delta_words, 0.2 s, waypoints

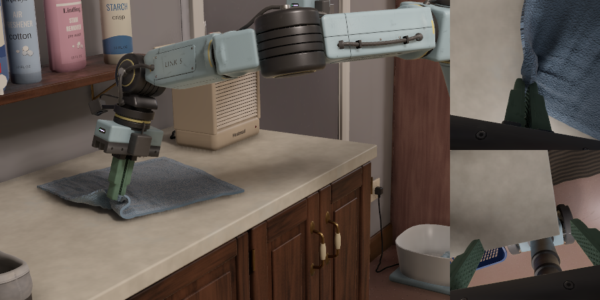R 177 238 1661, 0 100 0, 59 0 80, 110. L -203 410 1237, -27 96 -11, 71 27 65, 3. Camera 1294, -1 27 96, 100 4 0

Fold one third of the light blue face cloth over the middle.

R right 0 L right 28 up 4 away 36 tipnear 2 ccw 5 tipleft 7 close 2
